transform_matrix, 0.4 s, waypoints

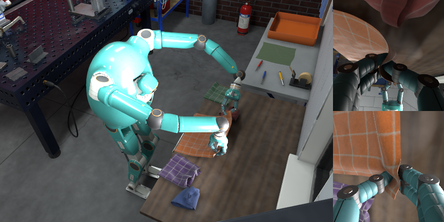R 604 -136 869, -3 10 -99, 100 1 -3, 0, tips 0 -2 142, 12 5 145, -12 6 145. L 574 148 874, -3 -71 -70, 100 0 -3, 0, tips 0 1 142, 12 -4 145, -12 -6 146. Base. Camera 800 -1060 2078, -33 63 -70, 91 42 -4
right matrix: -0.003 0.999 -0.032 0.604 0.995 0.006 0.104 -0.136 0.104 -0.032 -0.994 0.869; gripper: 0.000; thumb: 0.000 -0.002 0.142; index: 0.012 0.005 0.145; middle: -0.012 0.006 0.145
left matrix: -0.021 0.999 -0.026 0.574 0.699 -0.004 -0.715 0.148 -0.715 -0.033 -0.699 0.874; gripper: 0.000; thumb: 0.000 0.001 0.142; index: 0.012 -0.004 0.145; middle: -0.012 -0.006 0.146
base: 0.000 0.000 0.000

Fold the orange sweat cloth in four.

right matrix: -0.007 1.000 0.002 0.630 0.994 0.007 0.106 -0.135 0.106 0.003 -0.994 0.862; thumb: 0.000 0.012 0.133; index: 0.012 -0.010 0.137; middle: -0.012 -0.008 0.138
left matrix: -0.003 1.000 0.003 0.599 0.698 0.004 -0.716 0.148 -0.716 0.000 -0.698 0.870; thumb: 0.000 -0.014 0.132; index: 0.012 0.008 0.138; middle: -0.012 0.010 0.138
